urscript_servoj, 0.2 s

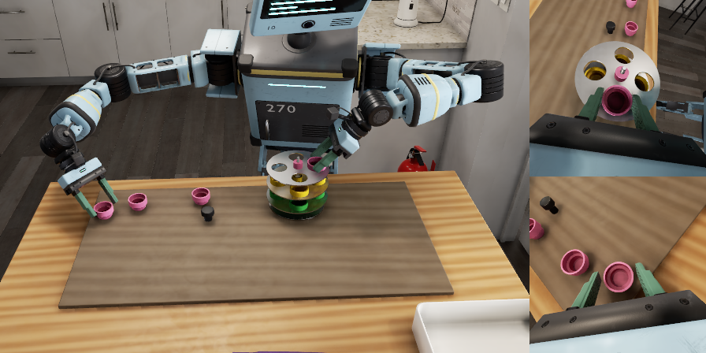R joints 107 75 -84 72 -51 69 -72, 551 -489 46, 32 58 -75, 87 -50 -2, 62. L joints 141 51 -107 125 -66 43 -15, 429 76 153, 10 -66 -75, -99 -15 1, 49. Torso joints 392. Base. Camera 1614 88 920, -82 -10 -57, -12 99 -1
servoj([1.8614, 1.3072, -1.4705, 1.2585, -0.8924, 1.1960, -1.2654]) # right
rq_move(111) # right
servoj([2.4675, 0.8930, -1.8605, 2.1841, -1.1606, 0.7421, -0.2629]) # left
rq_move(141) # left
set_torso([0.392])
set_base([0.000, 0.000, 0.0000])

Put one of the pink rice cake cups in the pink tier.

servoj([2.4683, 0.8924, -1.8610, 2.1838, -1.1601, 0.7431, -0.2625]) # left
rq_move(150) # left
